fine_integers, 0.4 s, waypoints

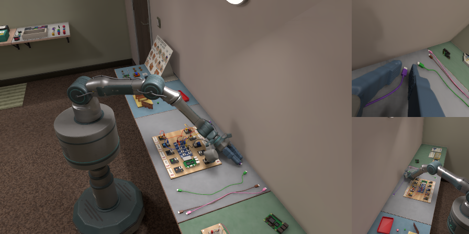R 484 -759 24, 12 -88 -46, -94 -25 24, 22. Base. Camera -439 -1294 1063, 54 60 -58, 73 -68 -3
48362,-75866,2373,18083,-11981,8655,2191,0,0,0

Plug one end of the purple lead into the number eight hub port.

48801,-76275,1973,18014,-11893,8874,1491,-8,-10,-1
